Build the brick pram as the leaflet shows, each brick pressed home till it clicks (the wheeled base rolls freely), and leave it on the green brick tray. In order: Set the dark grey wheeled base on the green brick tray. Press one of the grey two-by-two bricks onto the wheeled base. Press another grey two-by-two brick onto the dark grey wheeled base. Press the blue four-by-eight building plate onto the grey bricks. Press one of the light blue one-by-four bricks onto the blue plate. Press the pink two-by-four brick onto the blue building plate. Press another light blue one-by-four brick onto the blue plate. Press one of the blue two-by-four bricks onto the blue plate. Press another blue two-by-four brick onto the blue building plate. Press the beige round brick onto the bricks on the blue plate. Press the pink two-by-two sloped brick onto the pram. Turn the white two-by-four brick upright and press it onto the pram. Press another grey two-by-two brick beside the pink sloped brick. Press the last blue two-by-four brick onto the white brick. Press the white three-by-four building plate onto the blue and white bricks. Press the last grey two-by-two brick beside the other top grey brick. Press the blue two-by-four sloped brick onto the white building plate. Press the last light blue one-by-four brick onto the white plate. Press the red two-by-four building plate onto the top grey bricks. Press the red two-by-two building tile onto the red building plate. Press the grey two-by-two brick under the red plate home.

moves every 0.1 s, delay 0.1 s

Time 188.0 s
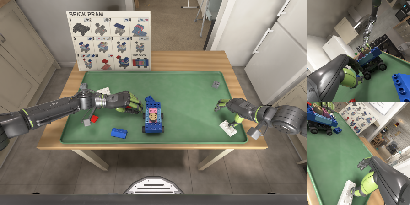C555 R574636326491599514449483584066t513507625i524589625m506588625r490540566l479539560e633558246 L481638334569572502428569498011t515466625i524440625m506440626r490460566l478461559e391588282 E500555

R499495499
hold
hold
R501496497t500496499i500503500m500504500
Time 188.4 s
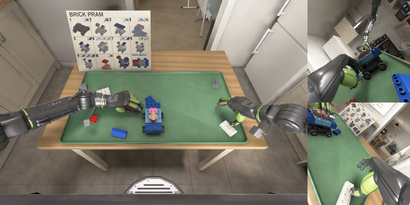C555 R575634326491599514449483584067t515506625i524589625m506588625r490540566l479539560e633557245 L481638334569572502428569498011t515466625i524440625m506440626r490460566l478461559e391588282 E500555

R503493494498500499500
R506494487493500496500
R509498481489499493500
R508499482491499494500
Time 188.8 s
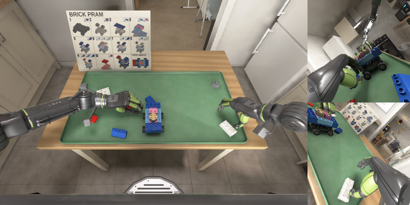C555 R578632321496600505448494585074t514502624i524591625m506592625r490540566l479539560e633555243 L481638334569572502428569498011t515466625i524440625m506440626r490460566l478461559e391588282 E500555

R506499488494499497500
R503500493497500498500
hold
hold
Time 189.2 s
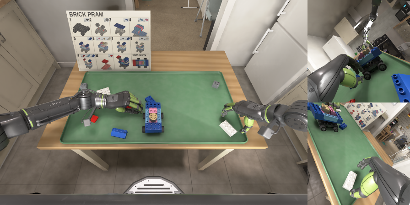C555 R579633318500600500447500585075t514502624i524591625m506592625r490540566l479539560e634554242 L481638334569572502428569498011t515466625i524440625m506440626r490460566l478461559e391588282 E500555

hold
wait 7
R500506499
R500513498
R500519497500499500500
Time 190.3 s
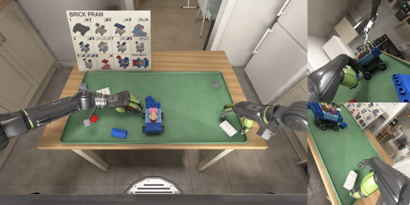C555 R579636317500600500447500585075t514502624i524591625m506592625r490540566l479539560e633555243 L481638334569572502428569498011t515466625i524440625m506440626r490460566l478461559e391588282 E500555

R500521497
R500516498
R499509499
R499503499
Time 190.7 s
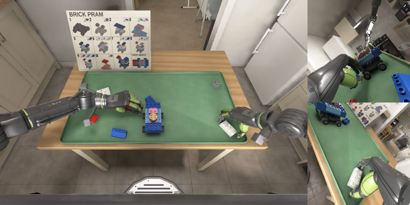C555 R580643317499600500447500585075t514502624i524591625m506592625r490540566l479539560e633557245 L481638334569572502428569498011t515466625i524440625m506440626r490460566l478461559e391588282 E500555

hold
hold
Rt501507500i500495500m500495500
hold
Rt501507500i500495500m500495500
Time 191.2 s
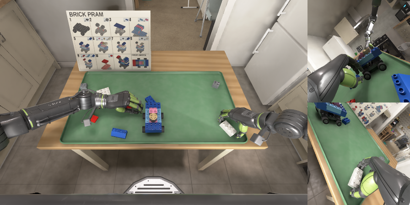C555 R580643317500600500447500585066t515507624i524588625m506588625r490540566l479539560e633557245 L481638334569572502428569498011t515466625i524440625m506440626r490460566l478461559e391588282 E500555

Rt500506500i500495500m500495500
Rt500506500i500495500m500495500
Rt500501500i500499500m500499500
Rt501513499i500495500m500495499r500500499l500500499
Rt502527496i499488499m500489498r500500497l501500497
Rt503537492i499482498m500483496
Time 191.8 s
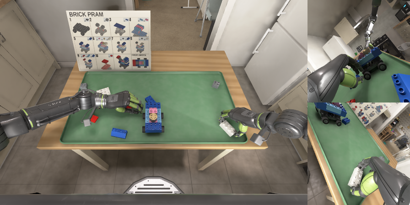C555 R580643317500600500447500585059t515511624i524585625m506585625r490540565l479539559e633557245 L481638334569572502428569498011t515466625i524440625m506440626r490460566l478461559e391588282 E500555

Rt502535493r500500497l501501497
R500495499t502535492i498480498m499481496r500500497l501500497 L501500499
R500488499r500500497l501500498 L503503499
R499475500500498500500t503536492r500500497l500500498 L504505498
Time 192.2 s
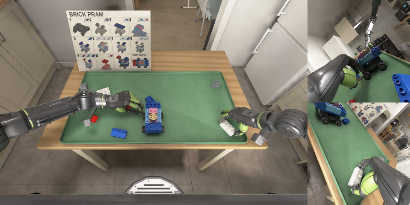C555 R580641317500600500447500585058t515512624i523584625m506584625r490540561l479539555e633556244 L482639334569572502428569498011t515466625i524440625m506440626r490460566l478461559e391588282 E500555

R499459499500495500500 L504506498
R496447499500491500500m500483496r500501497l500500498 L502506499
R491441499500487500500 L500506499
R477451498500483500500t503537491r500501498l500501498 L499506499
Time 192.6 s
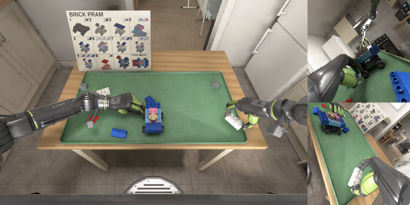C555 R578621317500600500436500577058t515511624i523584625m506584625r490541558l479539553e634551239 L483642334569572502428569498011t515466625i524440625m506440626r490460566l478461559e393590283 E500555

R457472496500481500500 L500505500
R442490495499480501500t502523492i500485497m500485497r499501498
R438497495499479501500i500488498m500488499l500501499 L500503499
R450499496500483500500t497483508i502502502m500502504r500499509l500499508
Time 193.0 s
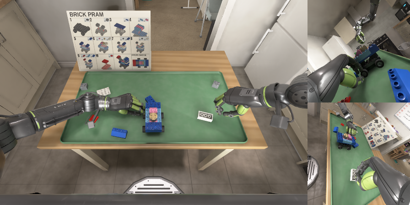C555 R557613315499600499416500555000t518552615i522560623m506560620r490542556l478541551e632558252 L483642334570572502428570498012t515466625i524438626m506440626r490460566l478461559e394591283 E500555

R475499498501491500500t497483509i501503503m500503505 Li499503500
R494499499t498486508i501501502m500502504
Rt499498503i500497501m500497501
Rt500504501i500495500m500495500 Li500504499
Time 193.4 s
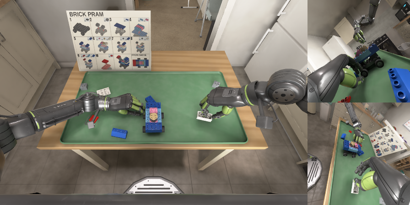C555 R550613315500600500412500548012t515535625i524562626m506562625r490540566l478539560e631561257 L483642334570572502428570498012t515467625i524438626m506440626r490460566l478461559e394591283 E500555

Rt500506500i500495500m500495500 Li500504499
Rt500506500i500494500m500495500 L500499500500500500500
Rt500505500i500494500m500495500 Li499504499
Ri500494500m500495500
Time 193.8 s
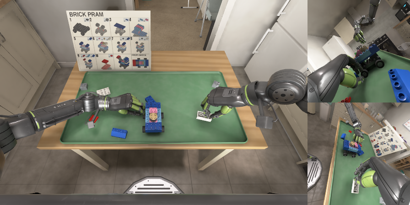C555 R550613315499600500412500548000t515542625i524555626m506556625r490540566l478539560e631561257 L483642334570571502429570498011t515467625i524440626m506440626r490460566l478461559e394591283 E500555

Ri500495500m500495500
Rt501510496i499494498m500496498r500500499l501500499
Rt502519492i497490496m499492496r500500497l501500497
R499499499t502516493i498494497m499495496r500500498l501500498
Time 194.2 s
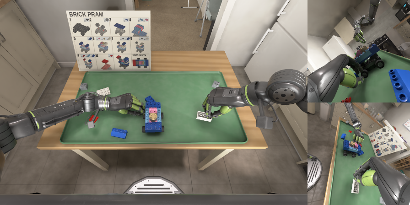C555 R550613315499600500412499548000t515545624i524551626m506552625r490540565l479539559e631561257 L483642334570572502428570498011t515467625i523440625m506440626r490460566l478461559e394591283 E500555

Rt501496500i501509501m500510501
Rt501470502i502528502m501530502r500500502l500500502
Rt501462502i503537500m501534501
Rt500463500i500528499
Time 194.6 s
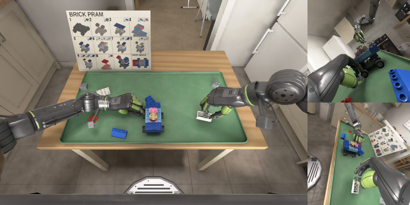C555 R550613315499600500412500548039t516523626i526576628m506577627r490540565l479539559e631561257 L483642334570572502428570498011t515467625i523440625m506440626r490460566l478461559e394591283 E500555

Ri498516498m500514499
Li500502499
hold
hold
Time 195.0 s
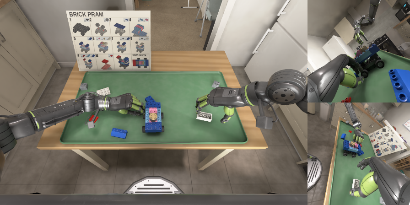C555 R550613315499600500412499548074t515503624i524591626m506591626r490540566l479539559e631561257 L483642334570572502428570498011t515467625i524440625m506440626r490460566l478461559e394591283 E500555

hold
hold
L499500499
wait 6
L499496499
L497492499
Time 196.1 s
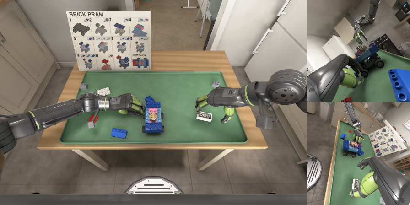C555 R550613315499600500412499548074t515502624i524591626m506591626r490540566l479539559e631561257 L483642334570572502428570498012t515467625i524440625m506440626r490460566l478461559e393590283 E500555

L491488499i500502500
L485485499i500499501
L483484499i500498501
L485485498
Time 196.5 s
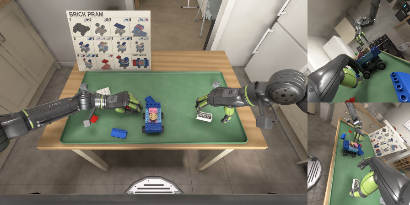C555 R550613315499600500412499548074t515502624i524591626m506591626r490540566l479539559e631561257 L479637334570572502428570498011t515467625i524441625m506440626r490460566l478461559e389586281 E500555

L491491499
L497496499
hold
hold
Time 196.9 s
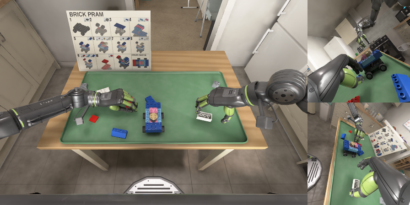C555 R550613315499600500412500548074t515502624i524591626m506591626r490540566l479539559e631561257 L476634333570572502428570498011t515467625i523440626m506440626r490460566l478461559e387585280 E500555

hold
Rt500498500i499502500m500495499
Rt500494500i497507500m499477491
Rt500489500i494511499m499461473
Rt500488499i493511498m500461460
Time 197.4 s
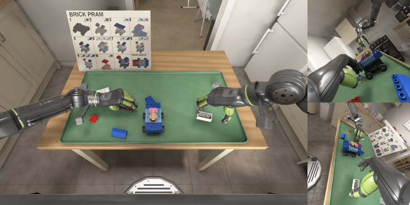C555 R550613315499600500412500548072t515496625i521599626m507567615r490540566l479539559e631561257 L476634333570572502428570498011t515467625i523440626m506440626r490460566l478461559e388585280 E500555

Ri498507498m499477462
Ri498504499m500491480
Ri498501500m501497493
Rm501499494
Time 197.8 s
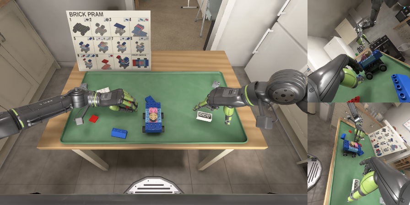C555 R550613315499600500412500548072t515488623i517606624m506544580r490540566l479539559e631561257 L476634333570572502428570498011t515467625i523440626m506440626r490460566l478461559e388585280 E500555

hold
R500498499t499504501i499496501 L500498499t500505500i500495500m500495500
R500492499t500509502i500495501 L500493499t500517500i500483500m500483500
R501487501501499499500t500504501i500499500 L499485500500500503500t500528500i500473500m500477500
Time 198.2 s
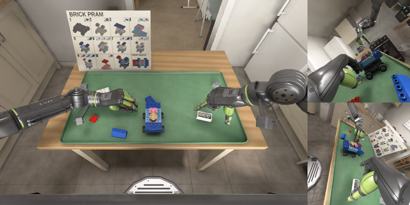C555 R550612315499600500412499548064t515492624i515599626m506543574r490540566l479539559e631561257 L476633333570572502428570498023t515472625i524434626m506434626r490460566l478461559e387584280 E500555

R505488511506496497500 L500473499500499510500i500477500m500477500
R509496520512493494500 L500464498500497518500
R508514516519491491500 L492463498499494524500
R504531505524490489500 L482469498498491527500e486447499
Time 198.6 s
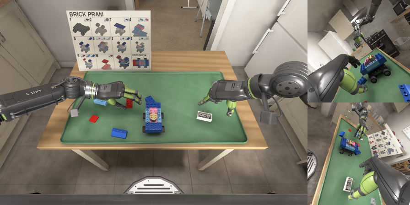C555 R554612322507598517408500540062t515493624i515597626m506543574r490540566l479539559e631561257 L474621333550586504414550494068t515495625i524411626m506412626r490460566l478461559e381568281 E500555

R501535497525491490500 L475481498497489525500
R499532495524492491500 L472491498496487521500
R499530495523493492500e499516488 L468497499496485519500
R499530496522494493500e498522487 L464498500495482517500
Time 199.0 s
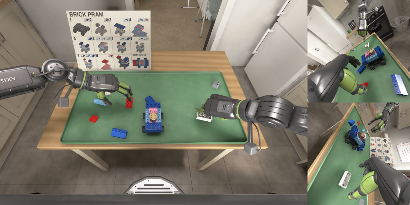C555 R554626322516584551404500529063t515493624i515597626m506543574r490540566l479539559e631566253 L461616333518598506405519474069t515495625i524411626m506411626r490460566l478461559e377551278 E500555

R499528497519496495500e497524487 L462499500495480515500
R499521498513497497500e497520489 L461499500495479511500
R500513498508498498500 L464499500496482507500
R500506499 L473499499498488504500
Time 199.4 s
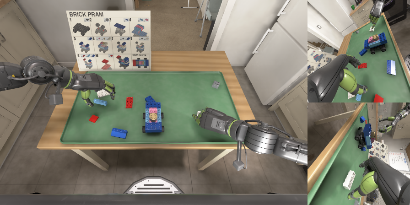C555 R554636322517572568403500524063t515493624i515597626m506543574r490540566l479539559e630574248 L443616333501600501415501447069t515496625i524411626m506411626r490460566l478461559e373544270 E500555

R500501499501500499500 L484499499499493502500
L493499499
hold
hold
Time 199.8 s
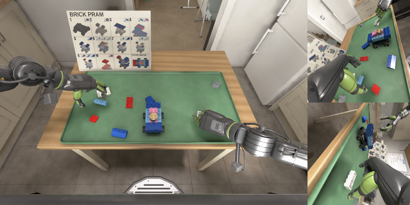C555 R554636322517571568403500524063t515493624i515597626m506543574r490540566l479539559e630574248 L439616333499600500419499442069t515496625i524411626m506411626r490460566l478461559e372545267 E500555

hold
hold
L500499499
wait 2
R501504504t500506500i500497499
R502508509i500495499
R503512512t500505500
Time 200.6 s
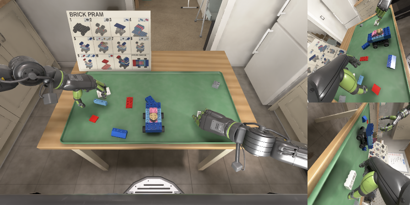C555 R554637324517571568403500524058t515496624i515595626m506543574r490540566l479539559e629576249 L439616333499600500419499442069t515496625i524411626m506411626r490460566l478461559e372545267 E500555

R504513513t500504500
R504513512t500510501i500493501m500500499r500500499l500500499
R503510510t500501500i499500500m500501500r500500501l500499500
R502505505t500499500l500500501
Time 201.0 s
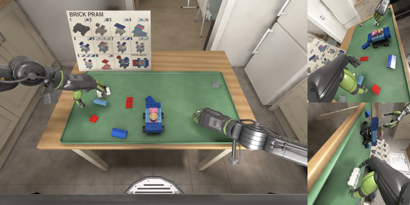C555 R556643329517571568403500524047t515504625i515589626m506543573r490540565l479539559e628579251 L439616333499600500419499442069t515496625i524411626m506411626r490460566l478461559e372545267 E500555

R500501501t500497499i500504499m500500501r500500501l500500501
hold
hold
hold
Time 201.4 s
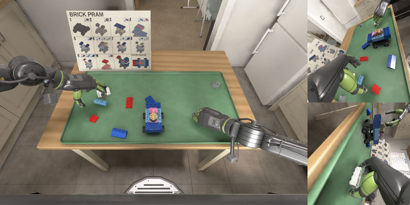C555 R556644330517571568403500524051t515501624i515592625m506543574r490540566l479539560e627580251 L439616333499600500419499442069t515496625i524411626m506411626r490460566l478461559e372545267 E500555

hold
Rt500507500i500494500
hold
Rt500507500i500494500
Rt500506500i500494500
Rt500505500i500494500
